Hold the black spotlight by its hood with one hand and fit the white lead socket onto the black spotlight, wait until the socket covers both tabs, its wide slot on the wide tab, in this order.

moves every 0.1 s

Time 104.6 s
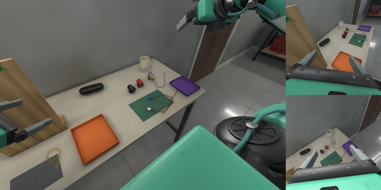C544 R544537372482561577598507517110e636544313 L413579313525547585588526460110e362613206

R500499498500500500484 L500499499500500500488
R499505499498497499500 L507494502
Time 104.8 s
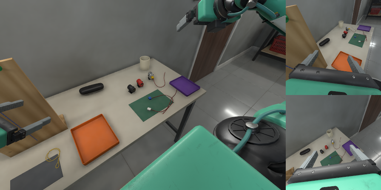C544 R544537372482562576598507518100e636544313 L414579313525547584588526460098e362613206

R498516501496493499468 L518486507500499499487
R497523501494490500500 L528479513497496496500
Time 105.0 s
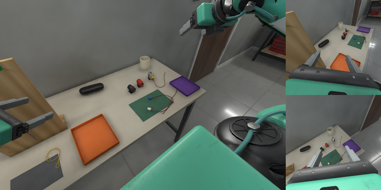C544 R544542373478565573597507524078e637544310 L419576316525547584589524461087e363612212

R496525500493488499485 L535475517494493491488
R494525500493487499500 L538476522493490487500
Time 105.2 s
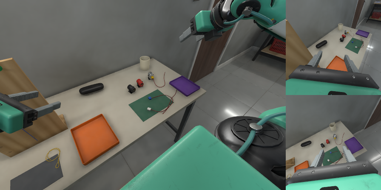C544 R542547373472569567594507533063e639544306 L426570320523550584593515465075e365610226

R492525498493487499484 L537480526493489486488
R491524496493487500500 L535486529493490486500
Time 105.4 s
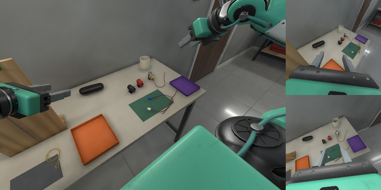C544 R540553373466573560591509541047e639544304 L434566327522552583596503473063e370607241

R490524495494487500484 L533492532492490486489
R489523494494487500500 L531498535492489487500
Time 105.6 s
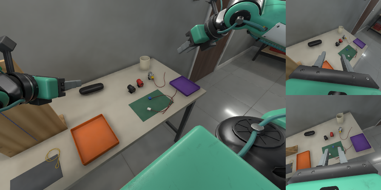C544 R538559372460575553586511550031e640544303 L442565334521555581598491481052e377604253

R488523494494487500500 L528504538493489487500
R487523494494486501500 L524510541493489486500
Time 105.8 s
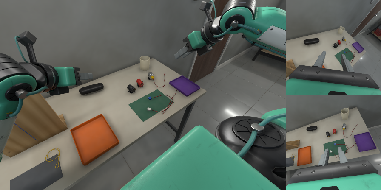C544 R535564371455578545581513558031e640544303 L448567343520558579597480490052e384603261

R487523493495486501500 L520514541493489486500e535507525
R487522493495487501500 L517517541493490487500e534508521
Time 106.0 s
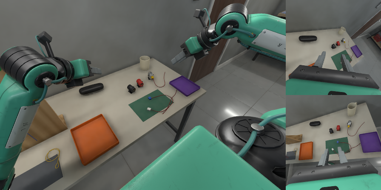C544 R532570370451579537574516565031e639545304 L452570353520560577595469499052e391604267

R487521492495487501500 L516519541493490487500
R486523492496487501500 L515520541493489486500
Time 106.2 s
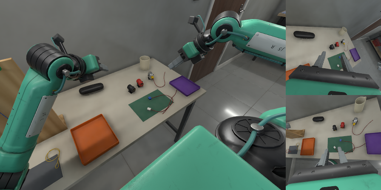C544 R530573369448580530569519570031e639545306 L455574360520562576593463506052e399605271

R485525493499488500500 L515520541493489486500
R484529493502489499500 L516521541493489486500e517489515
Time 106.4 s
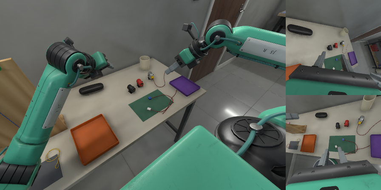C544 R526581368445580523560519577031e638546308 L460580371521565573585452519052e406606275

R482533493505490498500 L516521541493489486500e504476515
R481534494506490498500 L514521541493490486500e502472515
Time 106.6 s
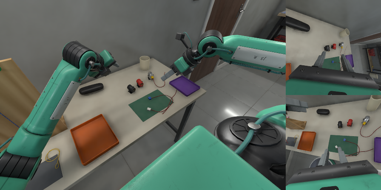C544 R523587367444580522556516581031e637547311 L463583378521567571580446527052e407601278

R482535495506490498500 L514522541493490486500e508473516
R485532497507491498500 L514523540493489486500e514476516
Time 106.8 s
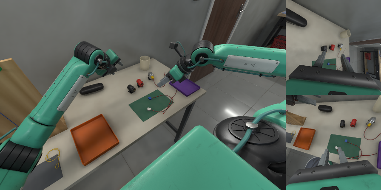C544 R518597366444580522548510587031e635548315 L467590390523569568569439538052e409595282

R487529498506493498500 L514524538493489486500e520480516
R489526498505494498500 L513524534495492489500e521482514
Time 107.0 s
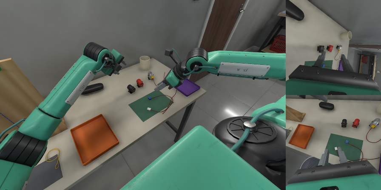C544 R516602366444580522545507589031e633549318 L470594397524570567562436545052e413590285

R491523499505494498500 L510524530497495493500e523487512
R493519500504495498500 L507522523499497496500
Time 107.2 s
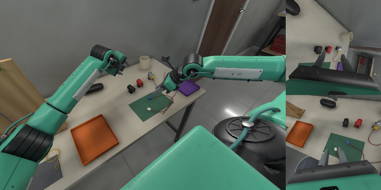C544 R514609366444580522539502592031e632551321 L473601405525571565556434550052e418587288

R495515501503496499500 L505521517e518497506
R496512500 L503517512e511495504
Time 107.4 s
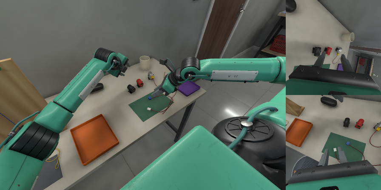C544 R513612366444580522537500593031e631552323 L475605408526571565555434551052e422586289

R497509500 L501513508e508494504
R498505499 L500507503e505496502
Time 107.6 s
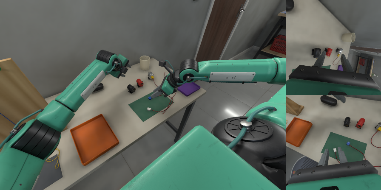C544 R512613366444580522537500593031e630552324 L475608410526571566555433550052e423585290

R499501499 L500501500
hold
hold
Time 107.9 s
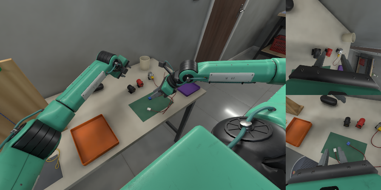C544 R512614367444580522537500593031e630553324 L475609410526571566555433550052e423585290

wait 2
R499498498 L500498497
R499498497
